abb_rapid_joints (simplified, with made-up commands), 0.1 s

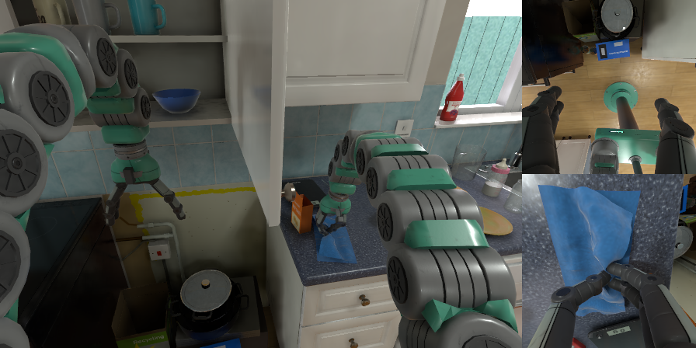R joints 11 15 -3 14 9 23 -95, 749 -276 941, 14 7 -99, 7 99 8, 0, tips 0 -6 143, 12 6 145, -12 5 145. L joints -1 6 1 15 -1 34 91, 559 214 1161, 0 0 -100, 0 -100 0, 126, tips 0 75 145, 12 -74 147, -12 -74 147. Camera 41 -6 1521, 89 -6 -46, -7 -100 0
T_ROB_R: MoveAbsJ [10.9,14.9,-2.7,14.4,9.2,23.3,-94.9], v10, fine, tool0;
T_ROB_R: g_MoveTo 0.0;
T_ROB_R: Set_thumb [0.0,-5.8,143.1];
T_ROB_R: Set_index [11.5,5.5,145.3];
T_ROB_R: Set_middle [-11.5,5.0,145.0];
T_ROB_L: MoveAbsJ [-1.2,5.9,0.7,15.4,-1.4,33.6,90.5], v10, fine, tool0;
T_ROB_L: g_MoveTo 126.1;
T_ROB_L: Set_thumb [0.0,75.2,145.4];
T_ROB_L: Set_index [11.5,-74.1,146.5];
T_ROB_L: Set_middle [-11.5,-74.1,146.5];

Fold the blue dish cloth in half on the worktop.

T_ROB_R: MoveAbsJ [11.1,14.9,-2.6,14.3,9.0,23.6,-95.1], v60, fine, tool0;
T_ROB_R: Set_thumb [0.0,11.2,133.1];
T_ROB_R: Set_index [11.5,-8.9,138.3];
T_ROB_R: Set_middle [-11.5,-8.6,138.4];
